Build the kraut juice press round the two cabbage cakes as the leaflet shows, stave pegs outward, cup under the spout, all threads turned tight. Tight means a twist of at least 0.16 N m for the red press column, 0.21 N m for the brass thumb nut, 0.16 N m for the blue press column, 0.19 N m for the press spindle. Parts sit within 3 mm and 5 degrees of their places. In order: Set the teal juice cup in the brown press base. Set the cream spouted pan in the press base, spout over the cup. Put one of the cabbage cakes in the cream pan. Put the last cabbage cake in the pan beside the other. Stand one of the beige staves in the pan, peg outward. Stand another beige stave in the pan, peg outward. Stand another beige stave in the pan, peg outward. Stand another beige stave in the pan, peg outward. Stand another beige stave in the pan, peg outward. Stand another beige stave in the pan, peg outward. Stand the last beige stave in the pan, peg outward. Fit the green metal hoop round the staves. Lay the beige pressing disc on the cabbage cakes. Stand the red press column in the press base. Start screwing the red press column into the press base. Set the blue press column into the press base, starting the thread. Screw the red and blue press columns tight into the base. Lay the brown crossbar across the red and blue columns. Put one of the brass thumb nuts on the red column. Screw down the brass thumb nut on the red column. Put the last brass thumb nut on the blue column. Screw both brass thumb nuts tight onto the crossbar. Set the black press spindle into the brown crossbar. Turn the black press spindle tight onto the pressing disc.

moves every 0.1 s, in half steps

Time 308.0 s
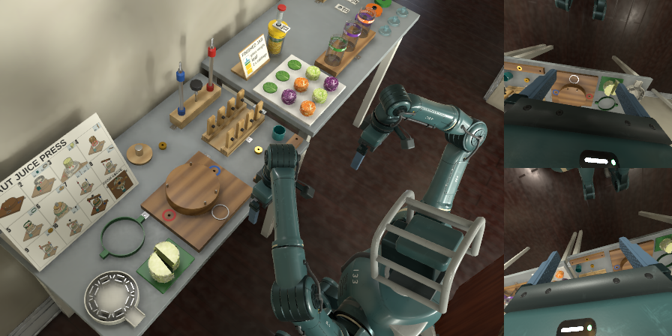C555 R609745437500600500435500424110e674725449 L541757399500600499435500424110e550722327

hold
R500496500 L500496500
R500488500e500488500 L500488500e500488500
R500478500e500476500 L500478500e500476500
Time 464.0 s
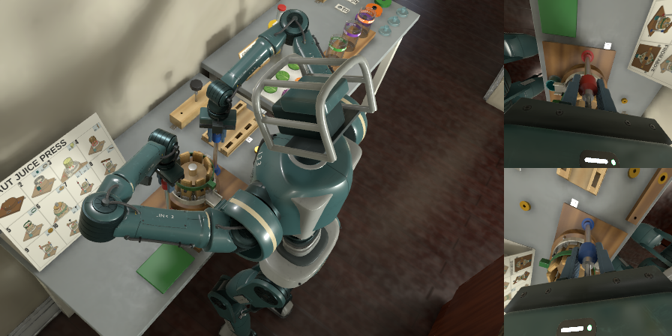C555 R506796479501600499600499491029e557716530 L471796433500600500432500573029e448718364

R497500500501570502500 L500500500498616501500
R498500501501518502500 L500500500500620500500
R501500502500454500500 L500500500500620500500e499506498
R501500502502406499500 L500500500500620503500
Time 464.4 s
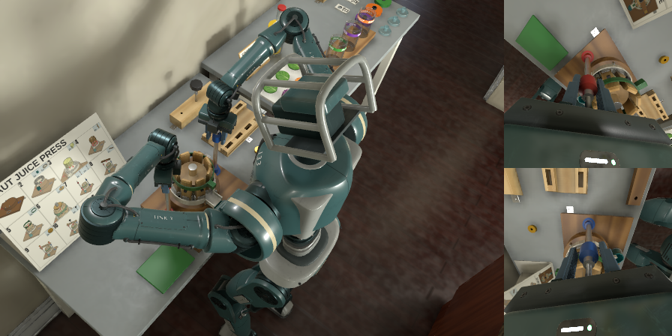C555 R506796479500600499596500474040e557714529 L471796433501600500510500599029e448720364

R500500500502384499500 L500500500500622503500
R500500500502382499500 L500500500498620501500
R500500500500380500500 L500500500498620501500e498506501
R500502500500380500500 L500500500500620503500
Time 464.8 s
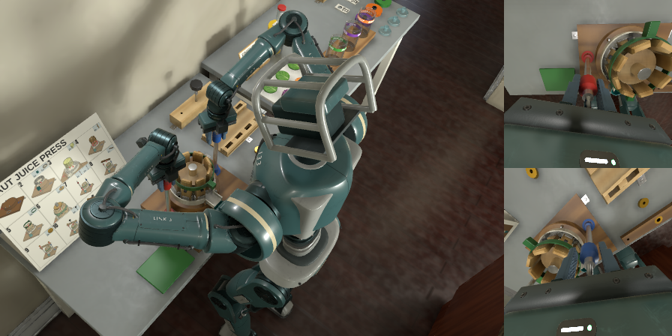C555 R506796479500600500583500556040e557718530 L471796433501600500583500555029e447722364

R500500500502380499500e500508503 L499500498500620503500e500500500
R500500500502378499500 L499500498500622503500
R502500499500378497500 L499500498500622503500
R501500502500380497500 L499500498500622503500
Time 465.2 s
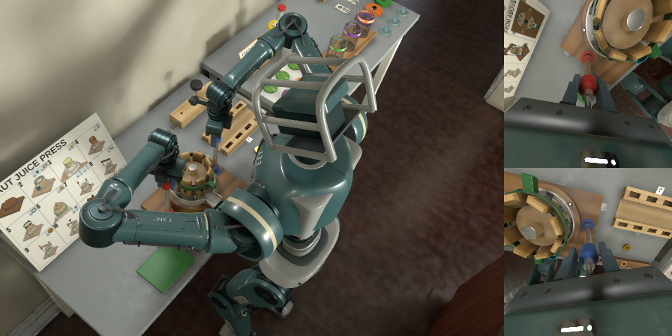C555 R506796479501600500509500600040e556720531 L471796433501600500596499471029e447723363

R500500500500380500500e502506503 L499500498500620503500e500502500
R500500500500380500500 L497500500500620503500
R500500500500380500500 L497500500501620504500
R500500500500380497500 L497500500501620504500e500502500
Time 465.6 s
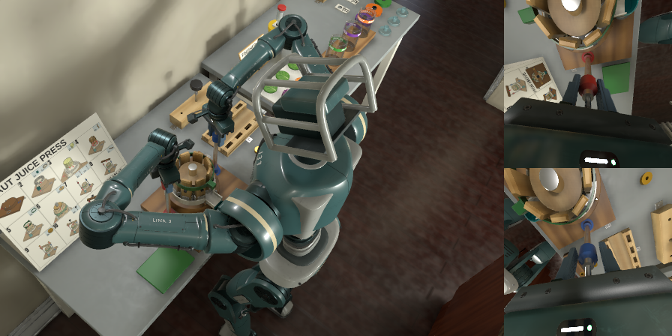C555 R506796479500600500430500571040e557722532 L471796433501600499539499408029e447725363

R500500500500380497500 L498500501501620502500
R499500498502378499500 L498500501501622502500
R500500500500378500500e501504502 L498500501501622502500e500502497
R500500500499380498500 L498500501501620502500
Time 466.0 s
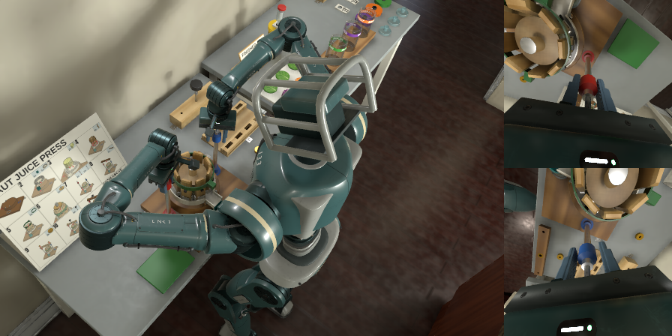C555 R506796479500600501400500491040e557724532 L471796433501600500453500411029e447725363

R500500500500380497500 L498500501501620502500
R500500500502380499500 L498500501501622502500e499504496
R500502500500380500500 L498500501501622502500
R500500500499380498500e500506500 L498500501501612502511
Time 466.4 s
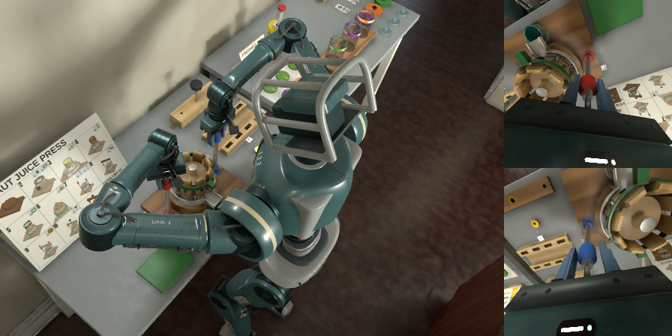C555 R506796479499600500443500418040e557726533 L471796433501600499402501479029e446726363

R498500501502378499500 L498500501501570502500
R500500500502378499500 L498500501501518502500
R500500500502380499500e501504502 L502500499501454502500e501494502
R500500500499388498479 L502500499500406500500
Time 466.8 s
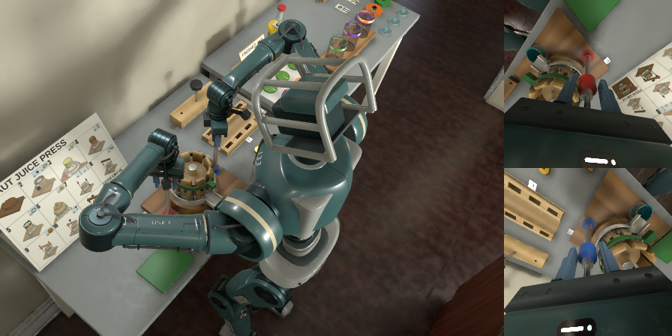C555 R506796479500600500528500404040e557728533 L471796433500600500400500496040e446726363

R500500500500430500500 L500500500502386499500
R500500500500484500500 L500502500502380499500e500494497
R500500500500546500500 L500500500502380499500
R500500500500594500500e498490497 L501500502502380499500
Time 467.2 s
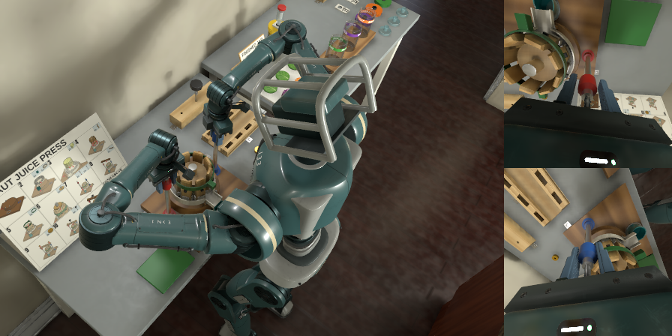C555 R506796479500600499550500414030e558728533 L471796433500600500429500429040e447725363

R500500500500616500500 L500500500502378499500
R500500500501620502500 L500500500500380500500e500490500
R500500500501622502500 L500500500500380500500
R500500500500622503500 L500500500502380499500
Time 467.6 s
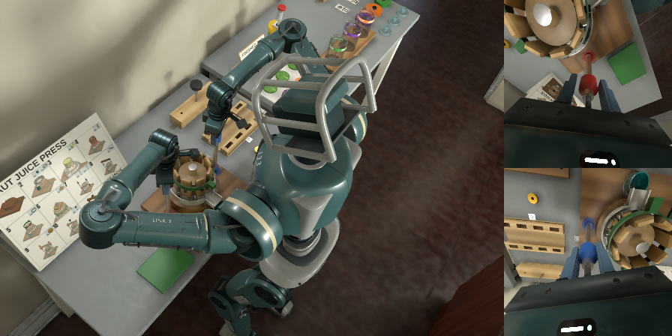C555 R506796479500600500470500404029e557726533 L471796433499600500509500400040e447724364

R499500498500620503500e499490498 L500500497502378499500e502494499
R499500498501620502500 L502500499502378499500
R499500498501620502500 L501500502502380499500
R499500498501620502500e498490497 L500500500502380499500e502492499
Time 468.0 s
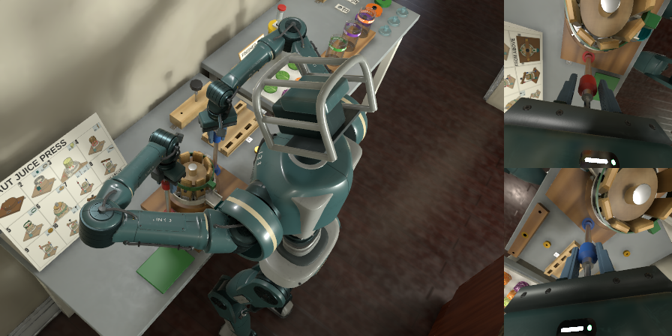C555 R506796479501600500404501472029e557725533 L471796433500600500588500453040e447724364

R499500498501622502500 L499500498502380499500
R499500498502622503500 L500500500502380499500
R498500497502620503500e498488497 L500500500500380497500e501492502
R496500498501620504500 L499500498500380497500
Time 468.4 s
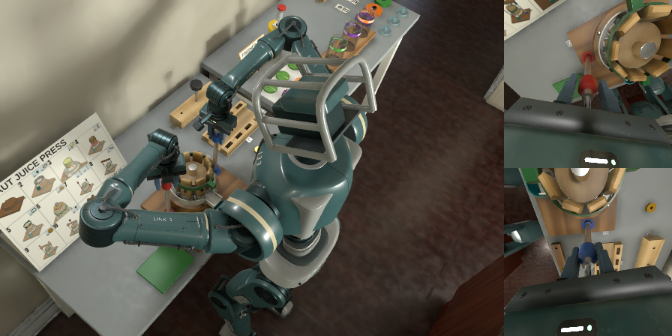C555 R506796479501600500412501547029e557723532 L471796433500600500596500528040e447722364

R496500498501620504500 L499500498500380500500
R496500498502620503500e499488496 L500500500500378500500e501490504
R496500498502620503500 L500500500502380499500
R496500498502620503500 L500500500502380499500
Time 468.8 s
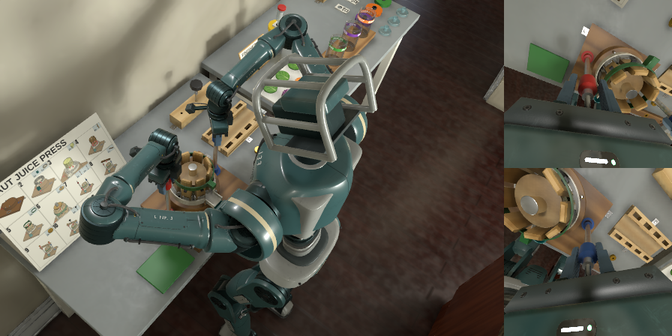C555 R507796479501600499480501598029e557721532 L471796433500600500540500592040e448720364

R494500499502620503500e498484494 L499500498500380500500e501494504
R496500501502622503500 L498500501500380500500
R496500501502620503500 L498500501502380499500e503486500
R496500501501620502500 L500500500502388499479
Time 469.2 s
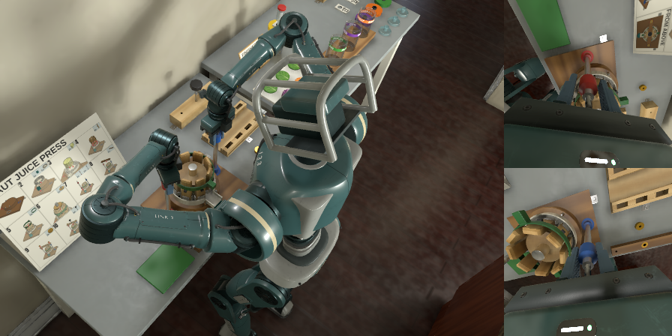C555 R506796479501600499563500578029e557719531 L471796433500600500455500589040e448719364

R497500500501620502500e497482492 L500500500500430497500
R497500500501614502500 L500500500499474498500
R497500500501572502500
R497500500501528502500
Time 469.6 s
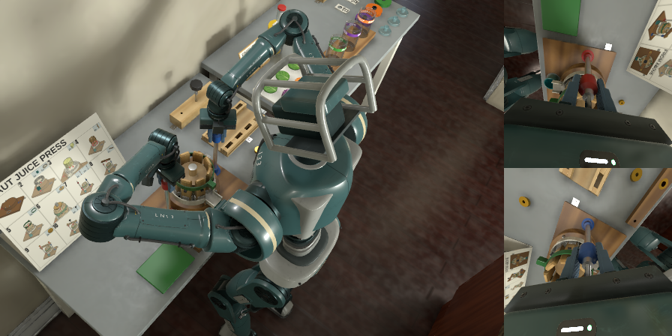C555 R506796479501600499600499504029e557716530 L471796433500600500422500563030e448718365

hold
hold
hold
hold
R497500500501548502500 L499502498500548500500
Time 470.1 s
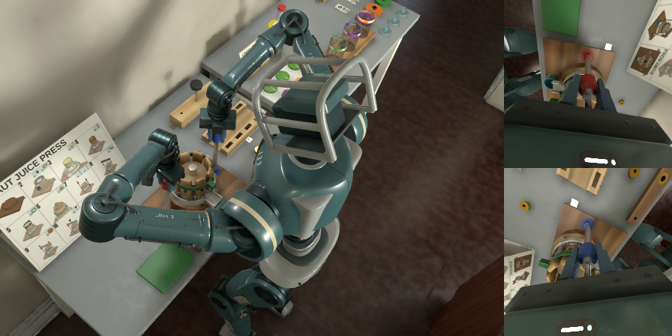C555 R506796479501600499600499499029e557716530 L471796433501600500424500565029e448718365

R497500500501588502511 L499502498500598503500
R497500500501568502500 L499502498500620503500e499504498
R498500501501516502500 L497502500500620503500
R501500502500454500500 L498502501500620503500
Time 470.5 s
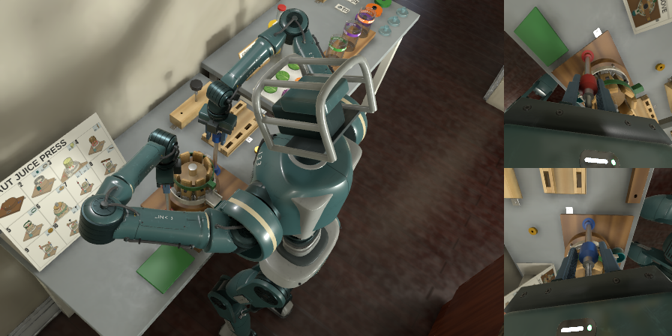C555 R506796479500600499594500466040e556715529 L472796433501600500500500600029e448720364

R500500500502406499500e500506503 L497502500500620503500
R500500500502384499500 L497502500500620503500
R500500500502380499500 L497502500500622503500e499502498
R500500500500380500500 L498502501500622503500
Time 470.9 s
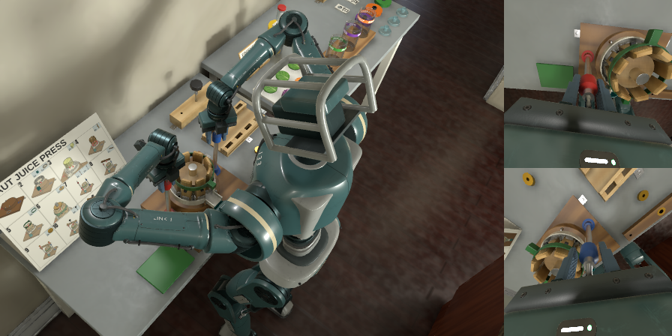C555 R506796479500600500593500537040e556717530 L471796433501600500569500572029e447721364

R500500500500380500500 L498502501500620503500
R500500500502380499500e500508503 L498502501500620503500
R501502502502380499500 L498502501500620503500
R501502502500378497500 L498502501501622502500e500502500
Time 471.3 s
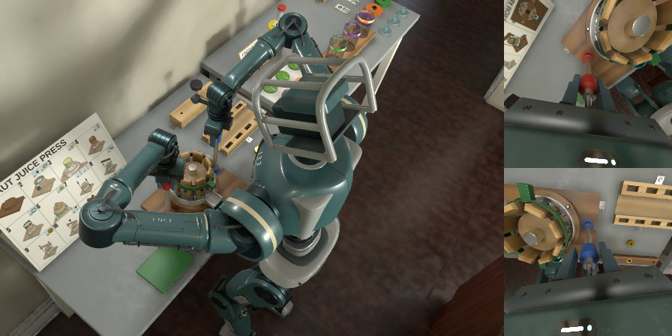C555 R506796479500600500531500595040e557720531 L471796433501600499600499493029e447723364

R498500501500380497500 L498502501501622502500
R498500501500380500500 L498502501501620502500
R500500500500380500500e502506503 L498502501501620502500e499504496
R500500500499380498500 L500502500502620503500
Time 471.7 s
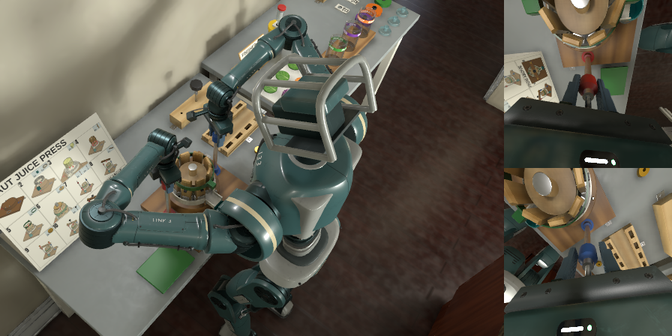C555 R506796479500600500438500578040e557722532 L471796433501600499549499413029e447724363

R500500500500380497500 L500502500502620503500
R500500500502380499500 L500502500501622502500e500504500
R500500500500378500500 L500502500501622502500
R500500500500378500500e500506500 L500502500501620502500
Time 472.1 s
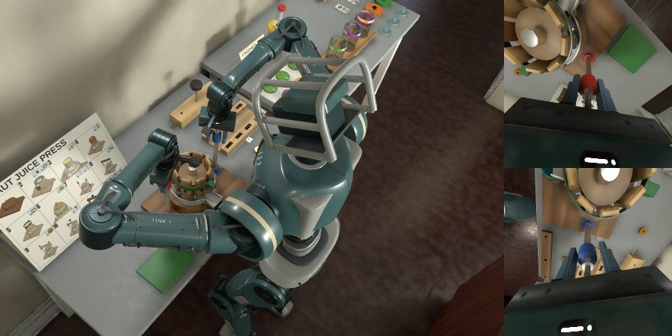C555 R506796479500600500400500502040e557725532 L471796433501600499464500407029e447725363

R500500500502380499500 L500502500501620502500
R500500500502380499500 L500502500501620502500e500504500
R500500500500380497500 L500502500501622502500
R500500500500380497500 L500502500501622502500
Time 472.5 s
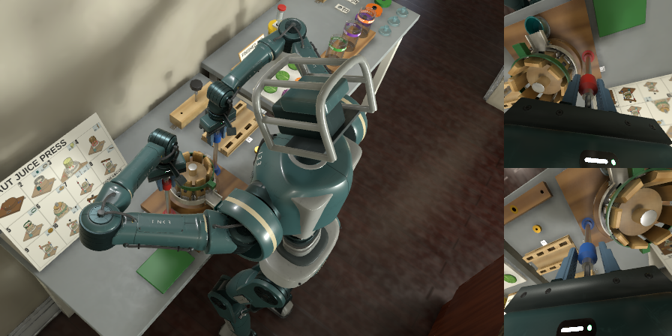C555 R506796479500600500427500432040e557726533 L471796433501600500409500458029e446726363

R499500498499380498500e501502502 L500502500501612502511e500502497
R500500500500378500500 L499502498501572502500
R500500500502378499500 L499502498501518502500
R500500500502380499500 L500500500501456502500
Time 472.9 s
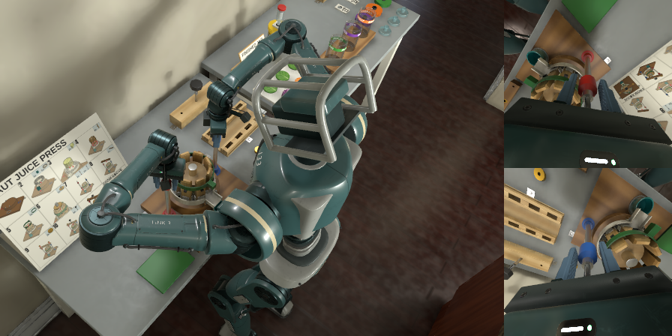C555 R506796479500600500517500401040e557727533 L471796433500600500400500504040e446727363

R500500500500388497479 L501498502502410499500
R500500500500430500500e500500500 L501498502502390499500e501492502
R500500500500482500500 L500500500500386500500
R500500500500546500500 L500500500500386500500
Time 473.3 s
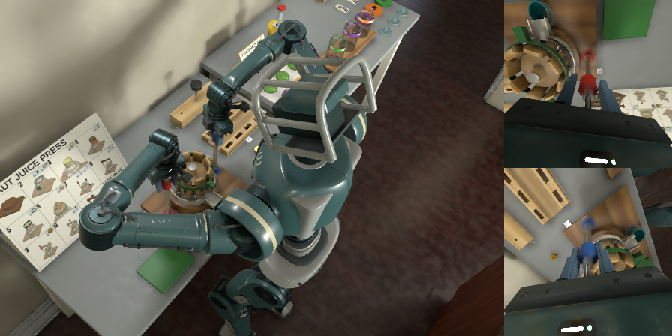C555 R506796479500600500551500414030e557728533 L471796433500600500427500432040e447726363

R500500500500594500500 L500502500502384499500e501498502
R500500500501616502500 L500500500502386499500
R500500500500622503500e502490499 L500500500502386499500
R500500500500620503500 L500500500502386499500e502492503
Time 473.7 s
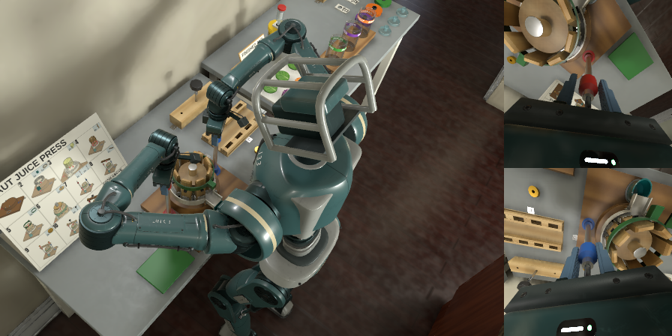C555 R506796479500600500470500405029e557727533 L471797433500600500501500400040e447725363

R500500500501620502500 L500500500500384500500
R499500498501620502500 L500498500500386500500
R499500498500620503500e498494497 L500500500502386499500
R499500498500620503500 L499500498502386499500
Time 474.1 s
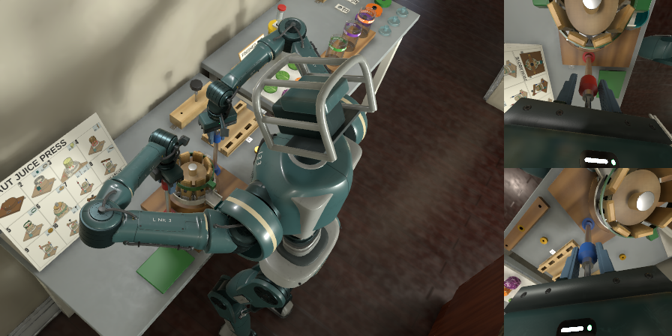C555 R506796479501600500408501462029e557726533 L471796433500600500575500434040e447724364

R499500498501620502500 L499500498502386499500e503490500
R499500498501622502500e498488497 L500500500502384499500
R498500497502620503500 L500500500502386499500
R498500497502620503500 L500500497500384500500
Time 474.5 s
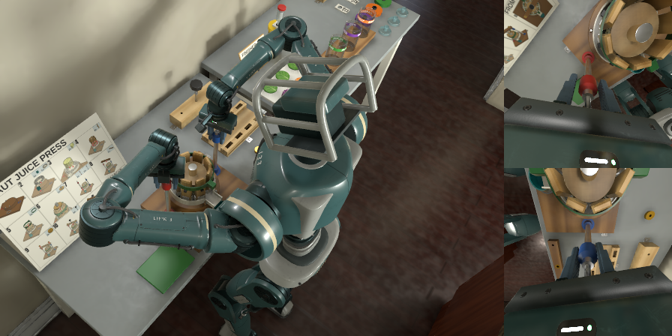C555 R506796479501600500412501547029e557724532 L471796433500600500599500512040e447722364

R496500498502620503500e496488495 L499502498499386498500
R496500498502620503500 L500500500502386499500
R496500498502622503500 L500500500502384499500e503490500
R496500498502622503500 L500500500502384499500
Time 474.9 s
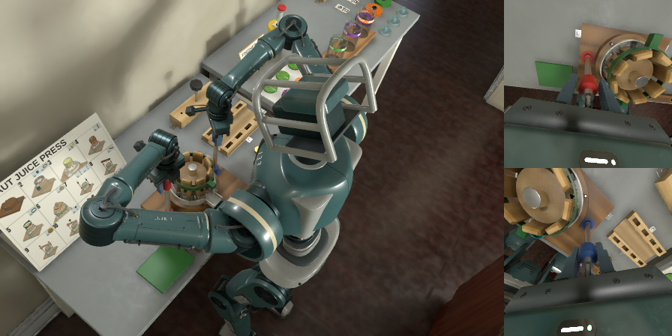C555 R507796479501600499469501595029e557722532 L471796433500600500566500575040e447722364

R496500498502620503500e496486495 L500500500502384499500
R494500499502620503500 L499500498500386500500
R494500499502620503500 L499500498500394500479
R496500501502620503500e497484492 L498500501500434500500
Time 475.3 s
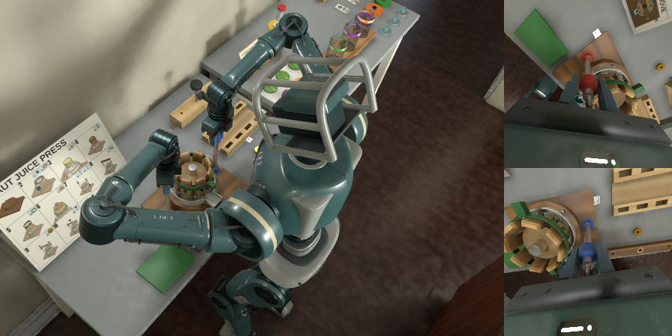C555 R507796479501600499563500578029e557720531 L471796433500600500484500599031e448720364

R496500501502620503500 L500500500500484500500
R496500501501620502500 L500500500500544500500e500498500
R496500501501622502500 L500500500500588500500
R497500500501620502500 L499502498500610500500
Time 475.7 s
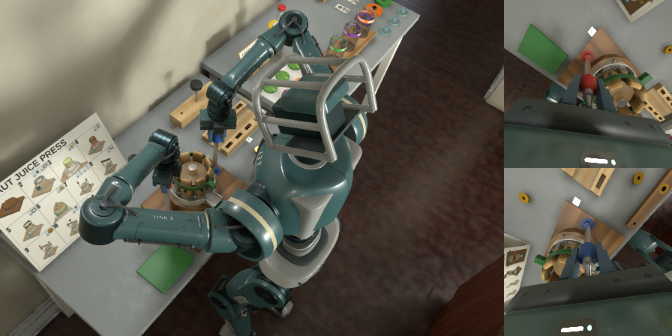C555 R506796479501600499600499501029e557717530 L471796433500600500522500598029e447721364

R497500500501612502511e498482491 L497502500498614501500e497506500
R497500500501570502500 L498502501498614501500
R498500501501518502500 L498502501498614501500
R498500501500458500500 L498500501498614501500e498504501
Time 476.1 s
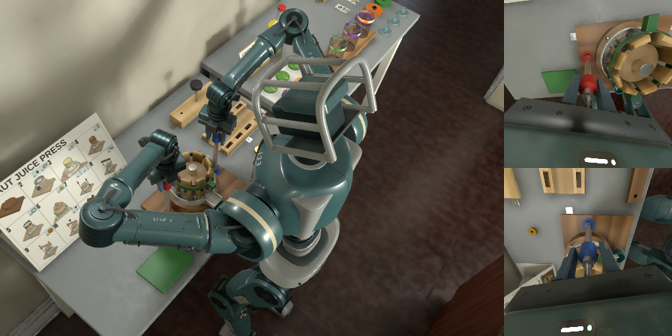C555 R506796479500600500594500465040e556715529 L471796433501600500587499549029e447722364

R501500502500410500500 L498502501500614503500
R501500502502388499500 L498502501500614503500
R501502502502386499500 L498502501500616503500e499502498
R500502500502386499500 L498502501500616503500
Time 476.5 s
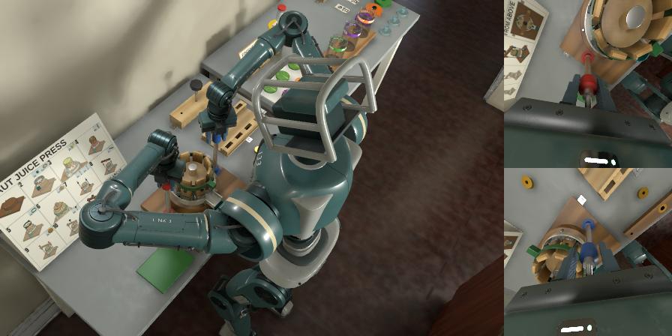C555 R506796479500600500594500533040e556718530 L471796433501600500598499479029e447724363

R500500500500386500500 L498502501500614503500
R500500500499384498500e500508503 L498502501500614503500e500500500
R498500501500386497500 L498502501501614504500
R498500501502386499500 L500502500501614504500
